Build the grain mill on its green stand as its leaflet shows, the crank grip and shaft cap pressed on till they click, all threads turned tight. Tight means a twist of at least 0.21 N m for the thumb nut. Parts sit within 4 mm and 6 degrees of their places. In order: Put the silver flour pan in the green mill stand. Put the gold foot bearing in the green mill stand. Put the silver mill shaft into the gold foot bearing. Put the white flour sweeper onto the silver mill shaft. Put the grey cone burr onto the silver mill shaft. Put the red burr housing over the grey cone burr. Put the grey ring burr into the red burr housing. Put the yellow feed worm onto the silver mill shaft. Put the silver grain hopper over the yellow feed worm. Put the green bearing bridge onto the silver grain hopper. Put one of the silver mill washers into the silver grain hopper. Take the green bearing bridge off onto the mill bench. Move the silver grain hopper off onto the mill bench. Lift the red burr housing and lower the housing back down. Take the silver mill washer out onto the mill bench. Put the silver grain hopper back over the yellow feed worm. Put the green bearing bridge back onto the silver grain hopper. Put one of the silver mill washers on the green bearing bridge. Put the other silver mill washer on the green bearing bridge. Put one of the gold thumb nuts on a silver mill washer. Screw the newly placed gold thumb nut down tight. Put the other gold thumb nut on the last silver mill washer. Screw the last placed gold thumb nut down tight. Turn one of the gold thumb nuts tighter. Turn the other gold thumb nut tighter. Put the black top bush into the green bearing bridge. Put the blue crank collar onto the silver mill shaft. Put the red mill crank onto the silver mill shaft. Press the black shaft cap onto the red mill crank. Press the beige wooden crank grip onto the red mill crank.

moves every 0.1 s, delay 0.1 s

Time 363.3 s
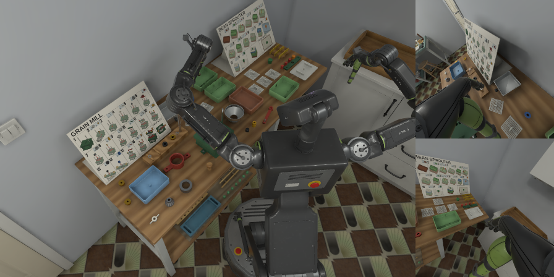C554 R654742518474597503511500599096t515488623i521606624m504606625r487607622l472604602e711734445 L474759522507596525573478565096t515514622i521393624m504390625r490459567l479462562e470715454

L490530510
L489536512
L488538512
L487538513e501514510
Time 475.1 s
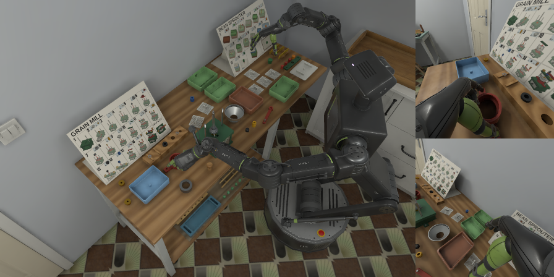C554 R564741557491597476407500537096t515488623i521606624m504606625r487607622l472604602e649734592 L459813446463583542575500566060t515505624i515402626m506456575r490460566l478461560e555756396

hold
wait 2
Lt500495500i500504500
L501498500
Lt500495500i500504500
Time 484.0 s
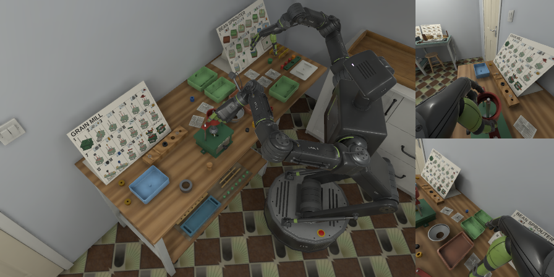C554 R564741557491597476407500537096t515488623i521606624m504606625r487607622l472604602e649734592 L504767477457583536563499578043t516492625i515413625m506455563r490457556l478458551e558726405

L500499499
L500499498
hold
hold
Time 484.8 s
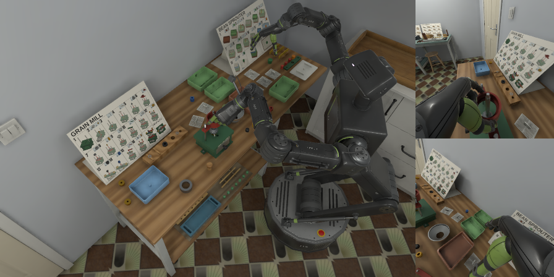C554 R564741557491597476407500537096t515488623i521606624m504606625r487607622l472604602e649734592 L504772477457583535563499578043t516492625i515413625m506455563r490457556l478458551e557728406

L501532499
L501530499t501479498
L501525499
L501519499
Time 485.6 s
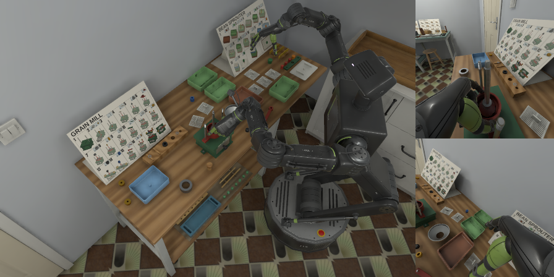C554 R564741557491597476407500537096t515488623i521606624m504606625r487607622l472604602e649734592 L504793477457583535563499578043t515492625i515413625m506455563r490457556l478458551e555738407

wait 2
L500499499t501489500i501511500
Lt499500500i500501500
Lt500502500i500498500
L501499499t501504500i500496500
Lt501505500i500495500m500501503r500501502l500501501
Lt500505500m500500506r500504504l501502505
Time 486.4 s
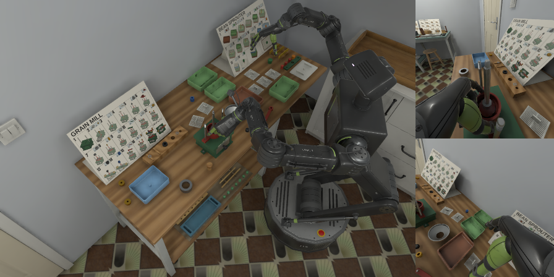C554 R564741557491597476407500537096t515488623i521606624m504606625r487607622l472604602e649734592 L504793477457583535563499578046t514494625i515411625m506455563r490457556l478458551e555738407

Lt500503500m500500506r500501505l500501503
Lm500500506r500501503l501502503
Lm500501505r500500502l501502503
Lr500500502
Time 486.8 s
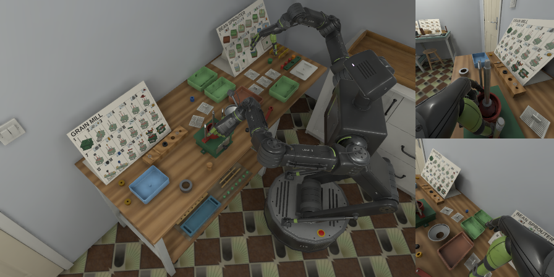C554 R564741557491597476407500537096t515488623i521606624m504606625r487607622l472604602e649734592 L504793477457583535563499578053t515499625i515407625m506456569r490459560l478460555e555738407

Lm500500502r500500502
Lr500500502l500500502
Lm500500501r500500502
L503498497t500498500i500503500r500500503
L506496495t500492501i501509501m500500498r500500501l500499499
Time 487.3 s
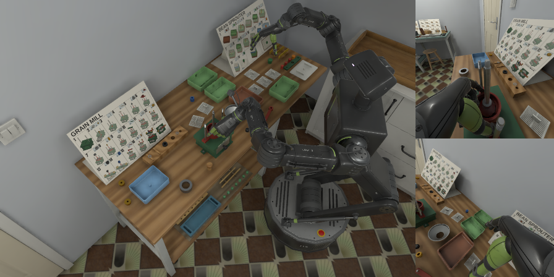C554 R564741557491597476407500537096t515488623i521606624m504606625r487607622l472604602e649734592 L504793477457583535563499578052t515499625i515407625m506457574r490459564l479462559e555738407

L511494491t500484500i501516500m500500497r500500497l501499498
L517492485t500502500i500497500m500500501r500500501l500500501
L522490480500501500500t500507499m500500502
L525490475i500491499r500500502l500500502
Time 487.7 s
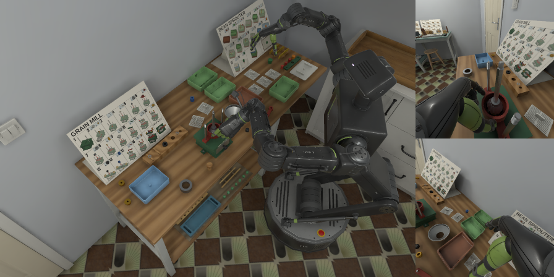C554 R564741557491597476407500537096t515488623i521606624m504606625r487607622l472604602e649734592 L509790473457583536563499578044t515493625i515412626m506457573r490460565l479461559e555737403

L518493471i500497499e505493473
L504496468t500501500e506495472
L488501465i500501500e507501468
L475506463499501499500e508505467
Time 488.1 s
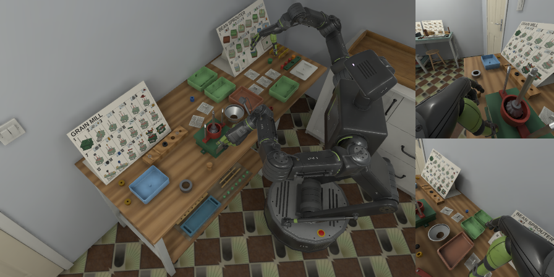C554 R564741557491597476407500537096t515488623i521606624m504606625r487607622l472604602e649734592 L515788462457583536563499577052t515499624i515407625m506456574r490460566l479461560e557734391

L468509462e509506469
L465509461500501500500e509508472
L465509461500501500500e509508475
L465509460499501499500e509506478
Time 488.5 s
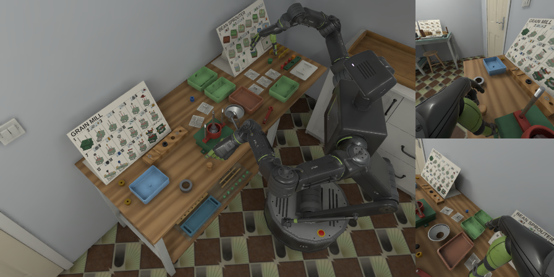C554 R564741557491597476407500537096t515488623i521606624m504606625r487607622l472604602e649734592 L500792444458584536565499576052t515499624i515408625m506456574r490460566l479461560e561737377

L465510461
L466512462500501500500
L467515463500502500500
L468516464e503509493
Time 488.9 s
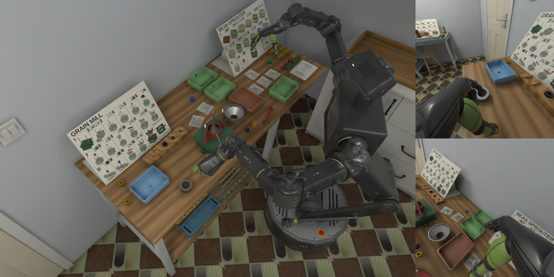C554 R564741557491597476407500537096t515488623i521606624m504606625r487607622l472604602e649734592 L484798427460585536566499575052t515499624i515408625m506456574r490460566l479461560e565741369

L471515467e500508498
L476513474e499509500
L484509483500500500500e499507501
L494503493e499502502
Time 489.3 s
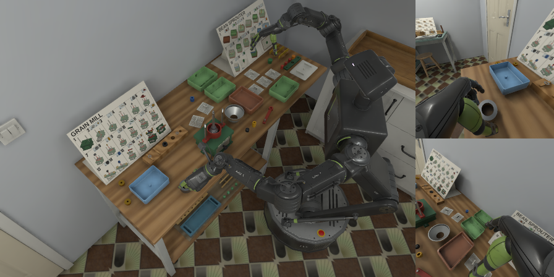C554 R564741556491597476407500537096t515488623i521606624m504606625r487607622l472604602e649734592 L472805414461585536567499574052t515499624i515408625m506456574r490460566l479461560e565745367

hold
hold
hold
hold
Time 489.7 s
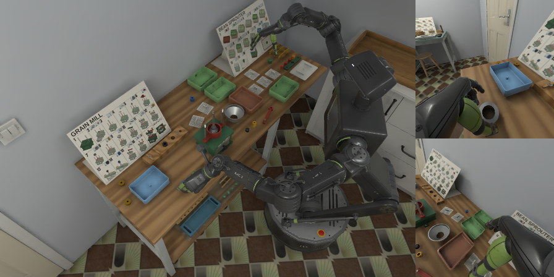C554 R564741556491597476407500537096t515488623i521606624m504606625r487607622l472604602e649734592 L472805413461585536567499574052t515499624i515408625m506456574r490460566l479461560e565745367

hold
L501500500
L501500501
hold
hold
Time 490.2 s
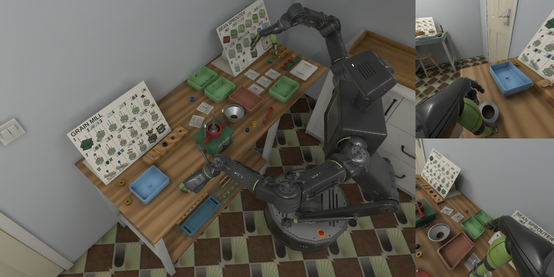C554 R564741556491597476407500537096t515488623i521606624m504606625r487607622l472604602e649734592 L472805414461585536567499574052t515499624i515408625m506456574r490460566l479461560e565745368

hold
L501507499
L500515500
L500518500
L500517500
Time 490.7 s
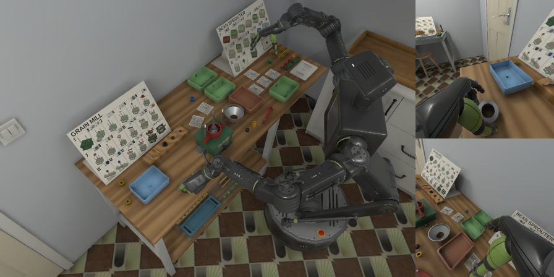C554 R564741556491597476407500537096t515488623i521606624m504606625r487607622l472604602e649734592 L472809414461585536567499574052t515499624i515408625m506456574r490460566l479461560e564747368

L501513500
L501509500
L501504499
hold
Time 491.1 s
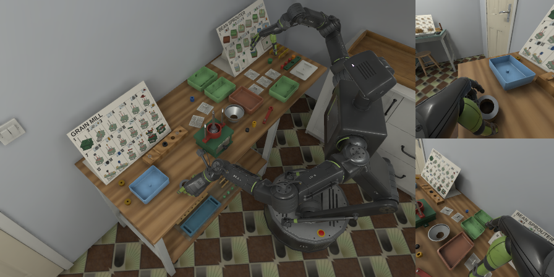C554 R564741556491597476407500537096t515488623i521606624m504606625r487607622l472604602e649734592 L471815414461585536567499574052t515499624i515408625m506456574r490460566l479461560e564750369

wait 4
L501498499
hold
hold
hold
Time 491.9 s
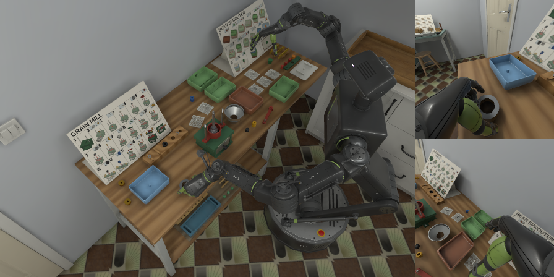C554 R564741556491597476407500537096t515488623i521606624m504606625r487607622l472604602e649734592 L471815414461585536567499574052t515499624i515408625m506456574r490460566l479461560e564750369

Lt500495500i500507500
L501499500
Li500506500
Lt500496500i500506500
Lt500496500i500506500
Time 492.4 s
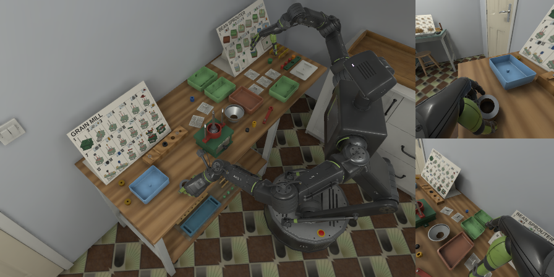C554 R564741556491597476407500537096t515488623i521606624m504606625r487607622l472604602e649734592 L472815414461585536567499574044t515495624i515415625m506456574r490460566l479461560e564750369

Lt500496500i500506500
Lt500496500i500500501
Lt500496500i500499500
Lt500498500i500504500
Lt501491500i501512499m500500498r500500498l500500498
Lt501483498i502519497m500500497r500500497l501500497
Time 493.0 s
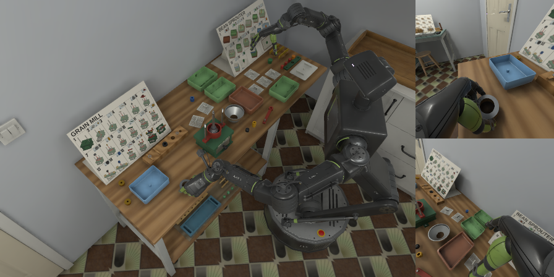C554 R564741556491597476407500537096t515488623i521606624m504606625r487607622l472604602e649734592 L472815414461585536567499574037t515490624i515419625m506456574r490460566l479461560e564751369

Lt501480497i502520496m500500497r500500497
Lt501478497i502521496m500500497r500500497l501499497
Lm500500497r500500497
Lm500500497r500500497l500500498
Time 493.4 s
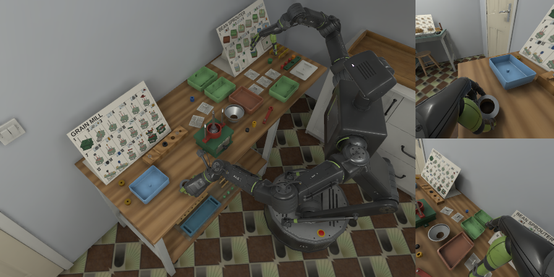C554 R564741556491597476407500537096t515488623i521606624m504606625r487607622l472604602e649734592 L472815414461585536567499574035t515489624i515422625m506456571r490460562l479461556e564751369

Lm500500497r500500497l500500498
hold
Lm500500497r500499497l500499498
hold
L501495500m500500497l500499498
L502489502m500499498r499499499
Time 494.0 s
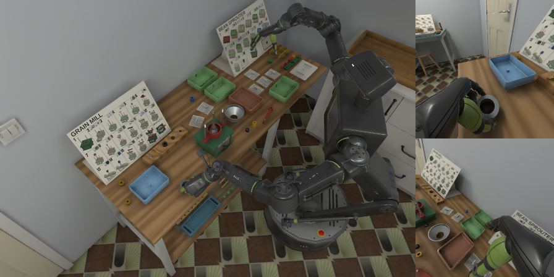C554 R564741556491597476407500537096t515488623i521606624m504606625r487607622l472604602e649734592 L472815414461585536567499574035t515489624i515422625m506456565r490459557l479459552e564751369

L504479505e500489500
L506470509e501482500
L509459514t503478497r500498499l500499500
L512454518
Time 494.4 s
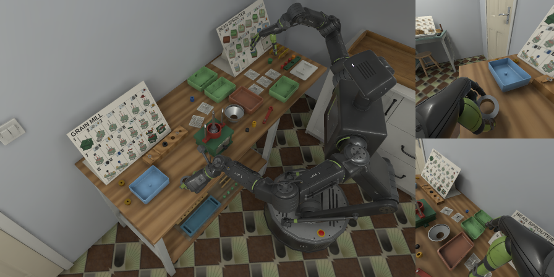C554 R564741556491597476407500537096t515488623i521606624m504606625r487607622l472604602e649734592 L473808416461585536567499574035t514489624i515422625m506455563r490458556l478459551e564746369

L512450520
L512450521
L512450522500499500500e499476510
L512451521e499473513
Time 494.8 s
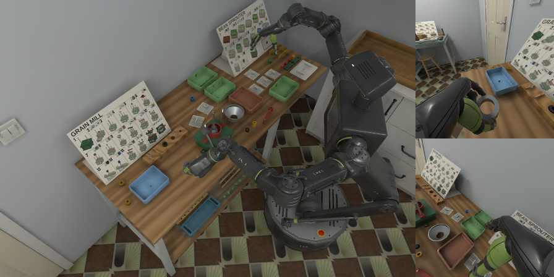C554 R564741556491597476407500537096t515488623i521606624m504606625r487607622l472604602e649734592 L477790423461585536567499575035t515489624i515422625m506455563r490457556l478458551e565738370

L512450521
L513451520
L512449520
L512451520500499500500
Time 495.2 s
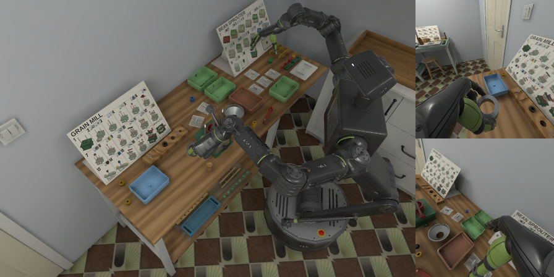C554 R564742557491597476407500537096t515488623i521606624m504606625r487607622l472604602e649734592 L481769433460585535566499575035t515489624i515422625m506455563r490457556l478458551e565727375

L513455523e501476521
L514462525e501478522
L517473530e500484523
L520489536500499500500e498490526
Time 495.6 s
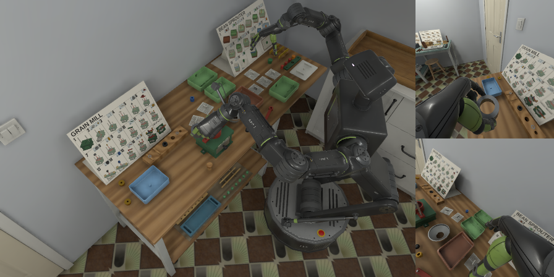C554 R564741557491597476407500537096t515488623i521606624m504606625r487607622l472604602e649734592 L487747445460585535565499576035t515489624i515422625m506455563r490457556l478458551e565718383

L522500541e496493530
L524507543501499500500e495496532
L523510542501499500500e496498532
L521511537e496500531
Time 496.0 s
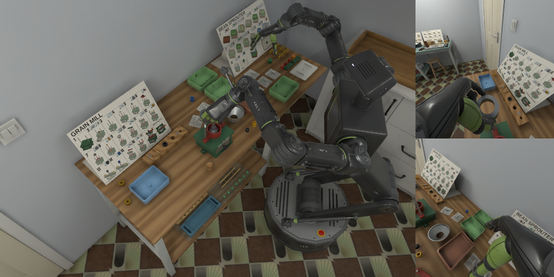C554 R564741557491597476407500537096t515488623i521606624m504606625r487607622l472604602e649734592 L496746462460585535564499577035t515489624i515422625m506455563r490457556l478458551e564714396

L517511528500499500500e497502525
L511509517e498503517
L505505507e499502509
L502501501
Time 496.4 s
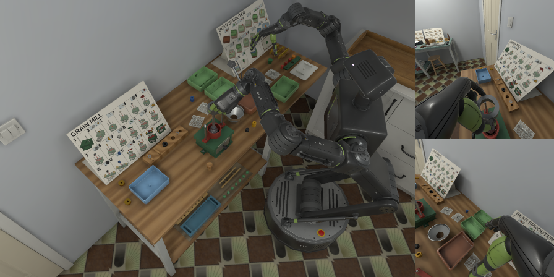C554 R564742557491597476407500537096t515488623i521606624m504606625r487607622l472604602e649734592 L503752476459585534563499578035t515489624i515422625m506455563r490457556l478458551e563715406

hold
hold
Lt501478497
L501501499
L500505499
